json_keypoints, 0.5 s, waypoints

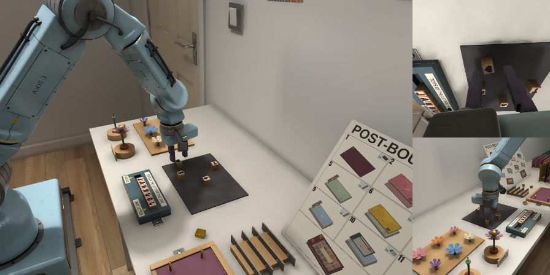R 512 92 47, 1 -1 -100, 98 18 1, 32. Camera 269 -642 549, 37 78 -49, 90 -43 -1
{"arm": {"points": [511.5, 93.1, 167.1, 486.8, 87.4, 46.9, 538.0, 96.9, 47.2]}}

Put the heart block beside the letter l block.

{"arm": {"points": [513.5, 94.9, 149.3, 488.8, 89.4, 29.1, 540.0, 98.5, 29.5]}}
